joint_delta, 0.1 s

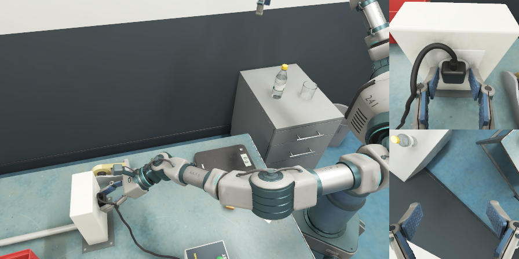R joints 144 30 -124 63 -52 103 -155, 553 -271 1196, 0 0 -100, 0 100 0, 96. L joints 101 47 -122 62 36 -47 -87, 736 570 892, 65 58 -48, 66 -75 -2, 48. Torso joints 279. Base. Camera 317 836 1650, 29 -63 -72, -90 -44 2

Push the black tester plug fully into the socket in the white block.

L500501500504498498502500 B500500500
